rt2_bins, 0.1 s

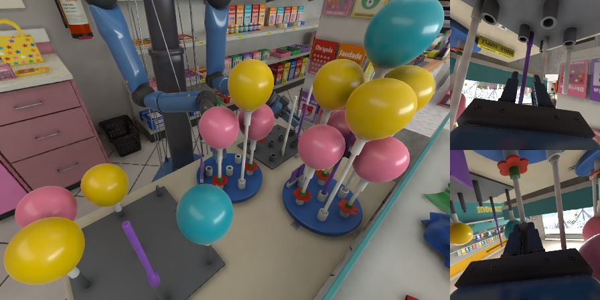R 598 20 931, 93 -15 -32, 16 99 0, 16. L 465 409 887, 54 64 -55, -76 65 0, 30. Base. Camera 1042 -146 1314, -73 30 -62, 37 93 1

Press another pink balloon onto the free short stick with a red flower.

0 128 128 126 128 128 128 255 131 132 125 128 128 128 175 128 128 128
